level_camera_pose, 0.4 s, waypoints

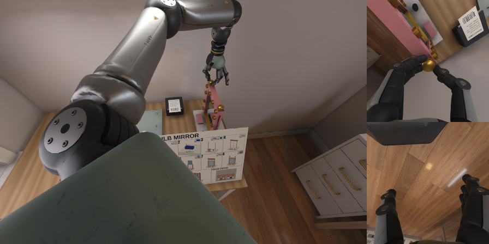R 260 1114 -314, 8 99 -9, 73 1 69, 126, tips 0 -79 143, 23 77 145, 0 78 144, -23 78 145. L 155 472 643, 0 100 0, -82 1 58, 18, tips 0 19 144, 23 -10 146, 0 -16 146, -23 -79 145. Base. Head 49 53. Camera 1525, 0 80 60, 100 0 0
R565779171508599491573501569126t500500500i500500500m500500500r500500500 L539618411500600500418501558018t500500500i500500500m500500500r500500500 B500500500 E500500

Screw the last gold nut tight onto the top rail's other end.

Rt500499499 L539618410500600499440501580003t500474487i500521490m500523490r500501500
